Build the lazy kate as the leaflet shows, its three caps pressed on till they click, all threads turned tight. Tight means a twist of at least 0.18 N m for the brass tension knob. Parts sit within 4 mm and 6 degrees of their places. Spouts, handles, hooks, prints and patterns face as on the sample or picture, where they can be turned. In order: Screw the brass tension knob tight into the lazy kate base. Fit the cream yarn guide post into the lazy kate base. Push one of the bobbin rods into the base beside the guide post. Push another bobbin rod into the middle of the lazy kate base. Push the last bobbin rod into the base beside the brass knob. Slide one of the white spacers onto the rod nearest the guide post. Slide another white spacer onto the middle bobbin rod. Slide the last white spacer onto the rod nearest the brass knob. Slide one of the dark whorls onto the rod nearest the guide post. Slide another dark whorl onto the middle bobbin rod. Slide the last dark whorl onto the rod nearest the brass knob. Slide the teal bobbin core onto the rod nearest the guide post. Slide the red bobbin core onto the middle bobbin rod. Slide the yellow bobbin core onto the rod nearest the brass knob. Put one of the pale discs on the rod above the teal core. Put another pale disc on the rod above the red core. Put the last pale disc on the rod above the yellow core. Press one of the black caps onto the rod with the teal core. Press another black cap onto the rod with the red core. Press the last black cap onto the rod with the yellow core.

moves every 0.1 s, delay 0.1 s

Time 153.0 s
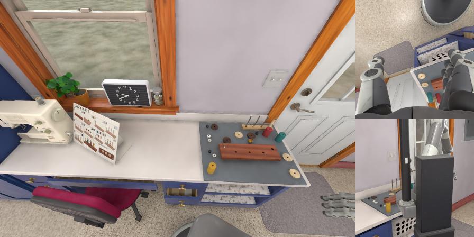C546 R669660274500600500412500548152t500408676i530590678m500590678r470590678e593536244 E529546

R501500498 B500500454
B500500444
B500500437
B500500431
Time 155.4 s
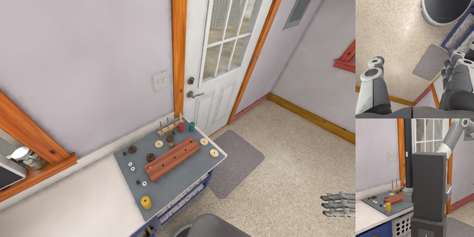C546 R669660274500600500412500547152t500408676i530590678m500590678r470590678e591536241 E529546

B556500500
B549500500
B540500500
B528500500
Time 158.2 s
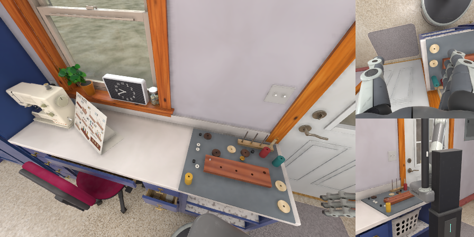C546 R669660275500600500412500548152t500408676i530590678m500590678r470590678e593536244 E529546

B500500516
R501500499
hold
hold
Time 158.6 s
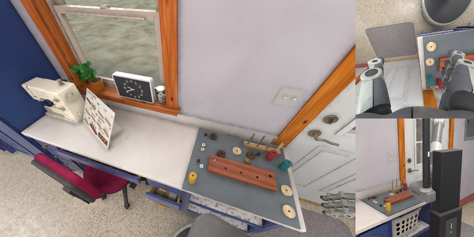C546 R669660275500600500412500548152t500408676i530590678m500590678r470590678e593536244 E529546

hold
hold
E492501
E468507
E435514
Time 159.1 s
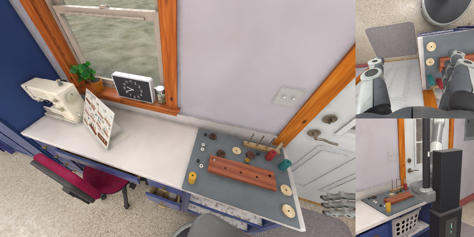C547 R667660281500600500410500544152t500408676i530590678m500590678r470590678e592536248 E526546

E403522
E383526
E380527
E395524
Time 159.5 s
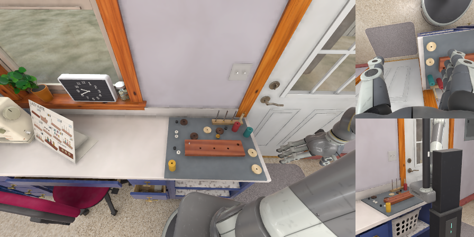C552 R635658342500600500400500507152t500408676i530590678m500590678r470590678e579534282 E504551

E426517
hold
hold
hold
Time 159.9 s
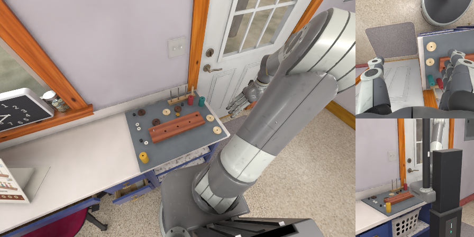C556 R593657379500600500403500475152t500408676i530590678m500590678r470590678e558532305 E486556

hold
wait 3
Ri500502499r500502499
Ri500511495r500511495
Ri500517491r500517491
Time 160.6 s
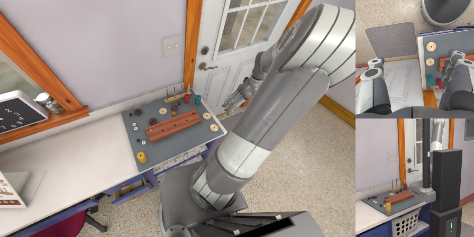C556 R592657380500600500403500474152t500408676i530593677m500590678r470593677e558532305 E485556

Ri500523487r500523487
Ri500521487r500521487
Ri500519487r500519487
Ri500512491r500512491
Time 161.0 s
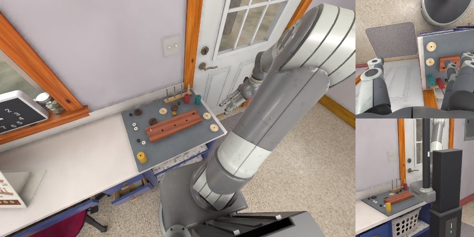C556 R592657380500600500403500474152t500407676i530621661m500590678r470621661e558532305 E485556

hold
hold
R490500503t500509500m500492500
R478500507500499500500t500512500m500488500
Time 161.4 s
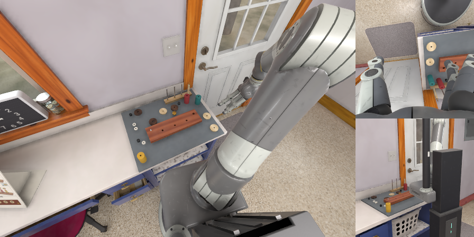C556 R589657381500600500403500474151t500412677i530624658m500586679r470624658e557532306 E485556

R463499511t500511500m500489500
R453499514500499500500t500509499m500490499
R449499515500498500500t500508499m500489499
R449499516t500507500m500489500
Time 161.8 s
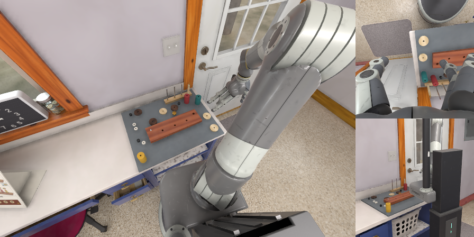C556 R572657386500600500404500472127t500422676i530624658m500573678r470624658e552531307 E485556

R449499516500499500500t500507500m500488500
R449499515500498500500t500507500m500488500
R455499513t500507500m500488500
R463499511500499501500t500508500m500488500
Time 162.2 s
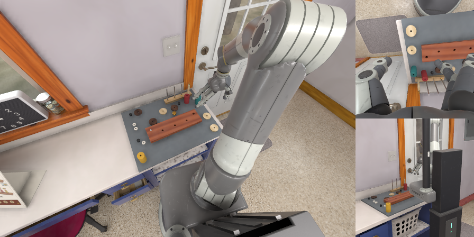C556 R548656393501600500405501470103t500431676i530624658m500557678r470624658e546532311 E485556

R474499508t500508499m500488500
R484500505t500509500m500488500
R493500502t500509500m500488500
Rt500510500m500488500
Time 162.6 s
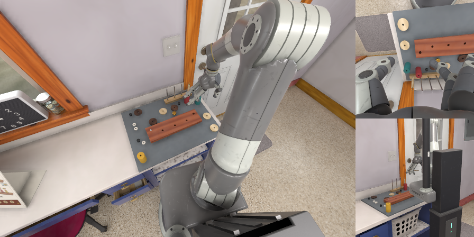C556 R542656395500600500405500470083t500439676i530624658m500545678r470624658e544532313 E485556

R500500500t500510500m500488500
Rt500510500m500488500
Rt500510500m500495500
Rt500511500m500495500
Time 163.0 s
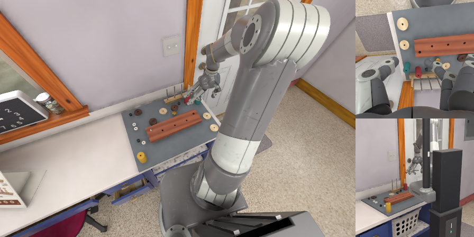C556 R542656395500600500405500470058t500451676i530624658m500532678r470624658e544532313 E485556

Rt500512500m500497500
Rt500512500
Rt500512500
Rt500504499m500494499
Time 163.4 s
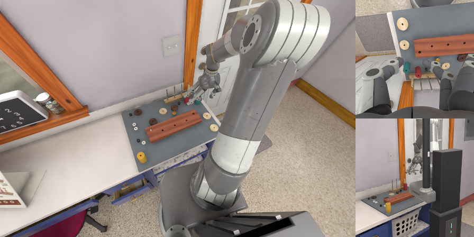C556 R542656395500600500405500470043t500463676i530624658m500530678r470624658e544532313 E485556

Rt500511497i500497502m500481494r500497502
R499500500t500504500i500501499m500501500r500501499
R493505502500499500500r500502498
R485512505
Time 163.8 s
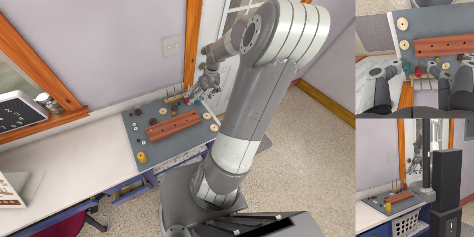C556 R541657395500600500405500469033t500468675i530621660m500525677r470621660e544533314 E485556

R474521508i500504496
R465528510500499500500
R460531511
R460531512501499500500i500504496
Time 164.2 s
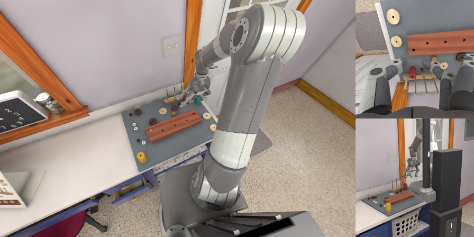C556 R524670400500600499405500468038t500468676i530622660m500530678r470622659e541538323 E485556

R460531512501498500500i500503497
R460531511
R460532511
R461531511501499500500
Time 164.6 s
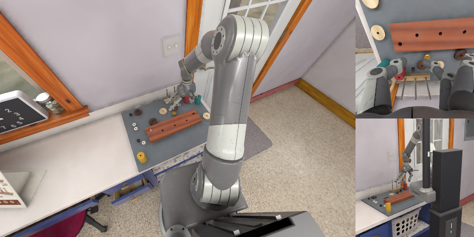C556 R509682405500600499406500467038t500468676i530621660m500530678r470622659e534547336 E485556

R465527510i500503497
R471522508501499501500
R480516505501499501500
R488510503i500503497
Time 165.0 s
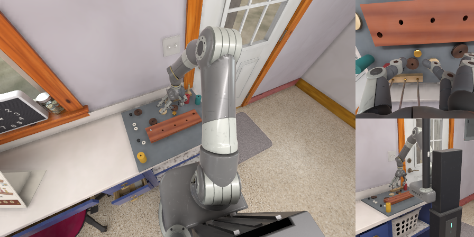C556 R496693408500600500406500465038t500468676i530620661m500530678r470622659e526555344 E485556

R494504502
Ri500503497
R500500500i500503497
Ri500503497
Ri500503497
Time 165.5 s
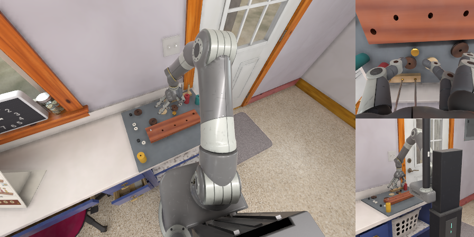C556 R494694409500600500406500465038t500468676i530617664m500530678r470622659e526556345 E485556

Ri500503497
Ri500504496
hold
R500501500i500506495
R500507500r500503497
R500514501
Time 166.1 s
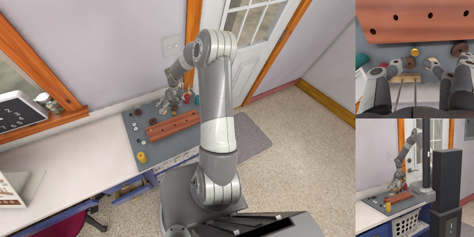C556 R494695409500600500406500465038t500468676i530617664m500530678r470622659e525557345 E485556

R499521501i500505496
R499524501i500505496
R500520500i500505496
R500513500i500505496
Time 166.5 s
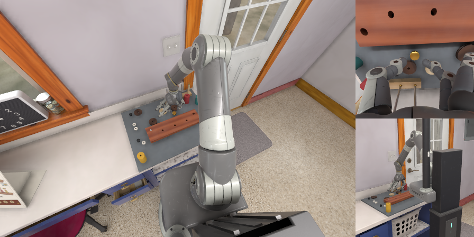C556 R494705409500600500406500465038t500468676i530621660m500530678r470622659e524562349 E485556

R500506500
hold
Ri500502498
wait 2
R501508500
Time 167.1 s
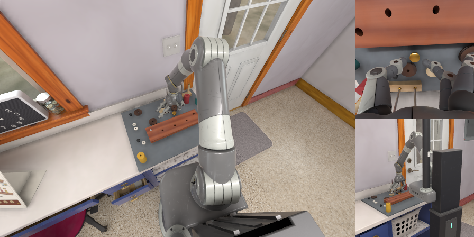C556 R494706409500600500406500465038t500468676i530623659m500530678r470622659e524563350 E485556

R501516500
R500517500
R499512500
R499506499
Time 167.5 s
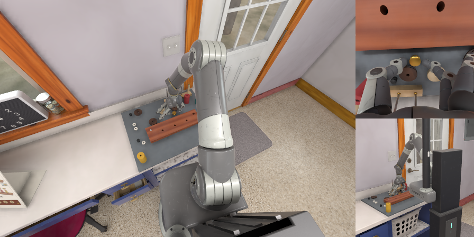C556 R494713409500600500406500465038t500468676i530623659m500530678r470622659e523567353 E485556

R500502500
hold
Rt500505500i500502498m500496500r500503497
Rt500506500
Rm500495500
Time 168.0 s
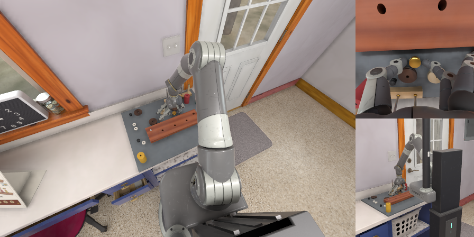C556 R494713409500600500406500465033t500471676i530622659m500527678r470622660e523568353 E485556

Rt500506500m500495500r500503497
Rt500506500m500495500
Rt500502499m500497499
Rt500506498i500500499m500491497r500501499
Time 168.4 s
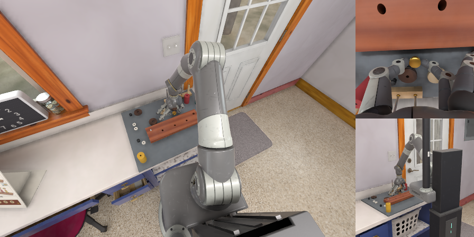C556 R494713409500600500406500465027t500474677i530622659m500525678r470621660e523568353 E485556

Rt500510496i500496503m500484494r500497503
Rt500511496i500493506m500483494r500493505
Rt500512496i500493505m500482494r500492506
Ri500495504r500492506
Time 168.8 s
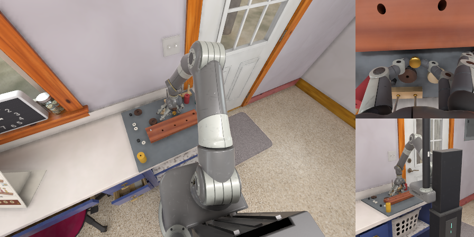C556 R494713409500600500406500465025t500475676i530614666m500524678r470616664e523568353 E485556

Ri500495503r500492505
Ri500494504r500492505
R500498500
R500490500i500495503r500494504
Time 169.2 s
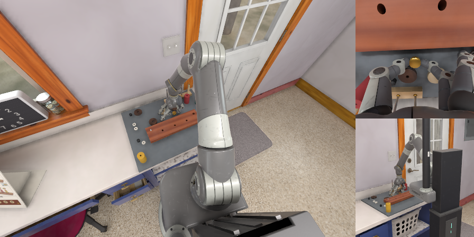C556 R494713409500600500406500465025t500475676i530607671m500524678r470606671e523568353 E485556

R499480498500499500500r500494503
R492472492500495500500
R484471485499490500500i500497501r500498501
R477478478499486500500i500497501r500497501
